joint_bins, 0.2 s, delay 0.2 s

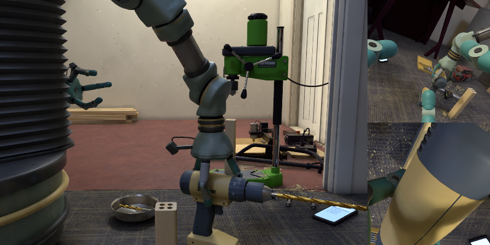R joints 43 43 -96 41 104 -45 -7, 413 -491 172, 0 -4 -100, 95 32 -1, 54, tips 0 -30 148, 31 23 146, -29 23 147. L joints 48 25 -125 78 -87 -73 -29, 415 -24 405, 44 -89 14, -53 -13 84, 76, tips 0 46 146, 40 -23 146, -40 -23 146. Torso joints 13. Camera -152 -961 458, 70 70 -16, 70 -71 -1

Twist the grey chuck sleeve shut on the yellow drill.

127 127 129 126 129 128 126 186 128 92 133 144 141 129 113 141 129 128 128 128 128 128 128 128 137 128 128 128 128 128 128 128 128 128 128
